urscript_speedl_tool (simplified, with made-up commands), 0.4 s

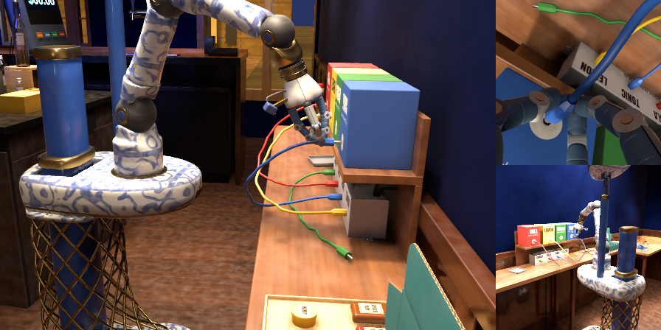R 165 257 1060, 40 92 1, -2 0 100, 8, tips 0 -26 146, 4 1 147, -6 2 147. Base. Camera 503, 0 29 96, 100 -1 0

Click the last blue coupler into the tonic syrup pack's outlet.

speedl(in_tool([-0.017, 0.000, 0.007, 0.00, 0.00, 0.00]), a=5)
rq_move(208)
set_thumb([0.000, 0.000, 0.000])
set_index([0.000, 0.000, 0.000])
set_middle([0.000, 0.000, 0.000])
set_base([0.000, 0.000, 0.000])
